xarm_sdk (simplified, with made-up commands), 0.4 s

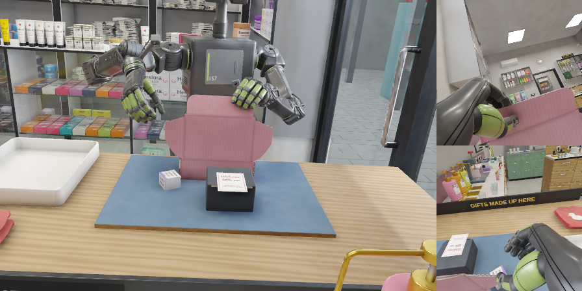R 599 -369 1071, 41 52 -75, 79 -61 1, 36, tips 15 21 124, 21 72 125, 4 72 125, -12 73 122, -27 75 109. L 633 -151 1098, 57 -71 -41, -47 13 -87, 1, tips 16 -41 124, 21 -59 127, 4 -53 125, -13 -49 122, -28 -51 109. Base. Camera 1586 -535 1357, -88 31 -35, 31 95 6
right.set_servo_cartesian([599.5, -369.1, 1070.8, 179.6, -41.5, 52.6])
right.set_gripper_position(321)
right.move_thumb(15.2, 21.1, 124.4)
right.move_index(21.3, 72.4, 125.4)
right.move_middle(4.1, 72.3, 124.8)
right.move_ring(-12.2, 73.3, 121.7)
right.move_little(-27.4, 74.9, 109.3)
left.set_servo_cartesian([633.2, -150.9, 1098.0, -115.3, -14.7, -134.3])
left.set_gripper_position(5)
left.move_thumb(16.5, -40.9, 124.0)
left.move_index(20.9, -59.3, 126.7)
left.move_middle(3.9, -53.5, 124.7)
left.move_ring(-13.0, -49.3, 122.0)
left.move_little(-28.0, -51.4, 109.5)
base.move(0.0, 0.0, 0.0)

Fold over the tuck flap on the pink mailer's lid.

right.set_servo_cartesian([600.4, -369.2, 1070.3, 179.7, -41.5, 52.5])
right.set_gripper_position(323)
right.move_thumb(15.3, 20.9, 124.4)
right.move_index(21.2, 72.5, 125.4)
right.move_middle(4.1, 72.4, 124.8)
right.move_ring(-12.1, 73.3, 121.7)
right.move_little(-27.3, 75.3, 109.3)
left.set_servo_cartesian([626.9, -146.9, 1067.1, -98.9, -6.0, -136.7])
left.set_gripper_position(0)
left.move_thumb(14.3, -49.6, 121.0)
left.move_index(20.4, -46.8, 122.8)
left.move_middle(4.0, -51.4, 123.7)
left.move_ring(-12.3, -47.4, 121.0)
left.move_little(-27.6, -51.1, 109.0)
